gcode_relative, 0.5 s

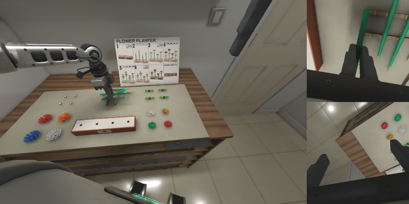R 318 -123 409, 0 0 -100, 0 100 0, 110. L 436 335 98, -5 -10 -99, 97 23 -7, 9. Base. Camera 117 20 468, 65 17 -74, 26 -97 0

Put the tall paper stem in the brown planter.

T2 G91 G1 X-21.3 Y-52.4 Z21.4 A-20.5 B-3.5 C-3.9 S0.0
